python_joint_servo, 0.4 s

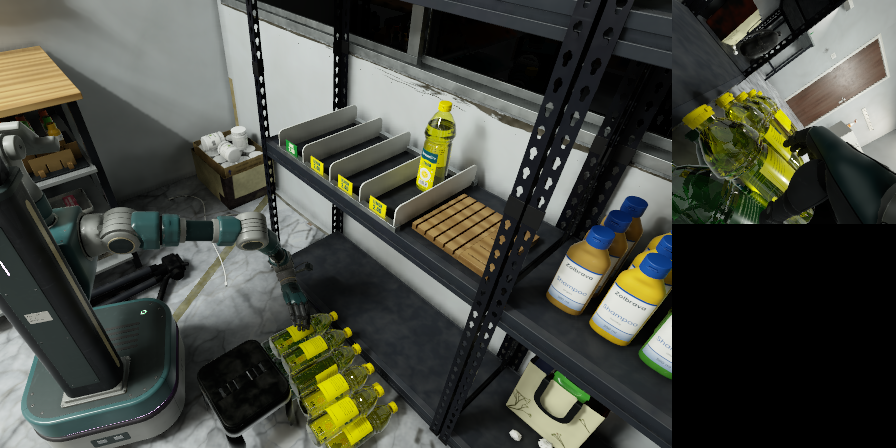R joints 8 78 -72 64 -98 89 -34, 25 -612 145, -50 15 -86, -85 -31 44, 92, tips 15 -7 125, 21 100 125, 4 100 125, -13 101 122, -28 100 105. Torso joints 139. Base. Camera -889 -469 1360, 74 -22 -64, -27 -96 1
arm.servo_j([0.145, 1.356, -1.258, 1.111, -1.705, 1.553, -0.589])
arm.gripper.move(0.092)
arm.move_thumb(0.015, -0.007, 0.125)
arm.move_index(0.021, 0.100, 0.125)
arm.move_middle(0.004, 0.100, 0.125)
arm.move_ring(-0.013, 0.101, 0.122)
arm.move_little(-0.028, 0.100, 0.105)
torso.move(0.139)
base.move(0.000, 0.000, 0.000)

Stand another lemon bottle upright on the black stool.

arm.servo_j([0.126, 1.299, -1.271, 1.052, -1.727, 1.507, -0.590])
arm.gripper.move(0.084)
arm.move_thumb(0.015, -0.003, 0.125)
arm.move_index(0.021, 0.096, 0.125)
arm.move_middle(0.004, 0.096, 0.125)
arm.move_ring(-0.013, 0.097, 0.122)
arm.move_little(-0.028, 0.098, 0.106)
